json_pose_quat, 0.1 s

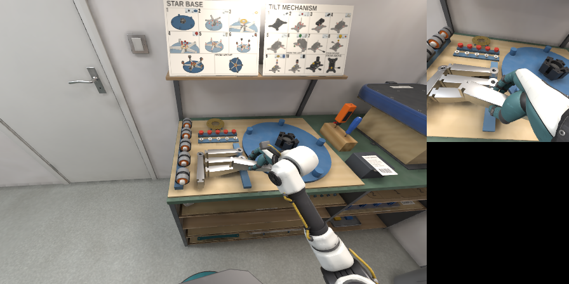R 493 -277 122, 19 43 -88, 92 -40 0, 25, tips 15 27 124, 23 68 125, 6 67 125, -10 41 57, -21 40 52. Base. Head -13 35. Camera 138 -24 608, 72 -18 -67, -22 -98 2
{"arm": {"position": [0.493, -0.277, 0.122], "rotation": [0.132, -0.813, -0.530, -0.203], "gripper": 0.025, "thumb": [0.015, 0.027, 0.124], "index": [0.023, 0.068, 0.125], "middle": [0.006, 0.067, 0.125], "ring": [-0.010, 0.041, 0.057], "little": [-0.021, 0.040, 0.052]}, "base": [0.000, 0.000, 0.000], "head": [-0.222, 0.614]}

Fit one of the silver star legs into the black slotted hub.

{"arm": {"position": [0.499, -0.333, 0.126], "rotation": [0.115, -0.854, -0.459, -0.213], "gripper": 0.011, "thumb": [0.018, 0.056, 0.113], "index": [0.021, 0.052, 0.120], "middle": [0.006, 0.051, 0.119], "ring": [-0.010, 0.042, 0.056], "little": [-0.021, 0.041, 0.052]}}
